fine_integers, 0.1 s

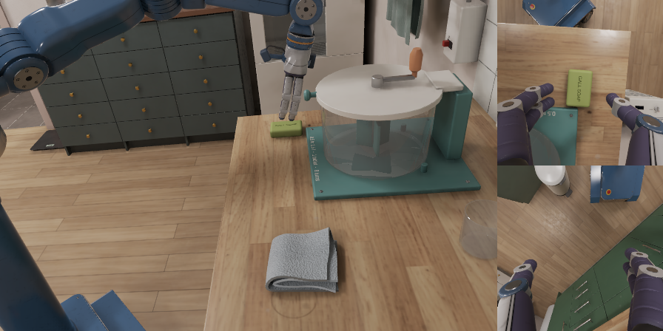R 521 -384 203, 0 0 -100, -1 100 0, 126, tips 0 -75 146, 12 74 147, -12 74 147. L 360 700 78, -18 -18 -97, -71 71 1, 78, tips 0 48 145, 12 -47 147, -12 -47 147. Camera 1020 58 527, -66 50 -55, 66 74 -13
52142,-38386,20313,-205,31366,8,12610,0,-7490,14558,1152,7362,14674,-1152,7362,14674,35977,70011,7774,11122,-26765,1357,7768,0,4796,14548,1152,-4698,14659,-1151,-4665,14666

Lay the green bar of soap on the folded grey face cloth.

52154,-38401,20293,-206,31366,8,12610,0,-7487,14560,1152,7360,14675,-1151,7360,14675,35902,69972,7075,11128,-26751,1347,7549,0,4496,14548,1151,-4599,14659,-1151,-4565,14666
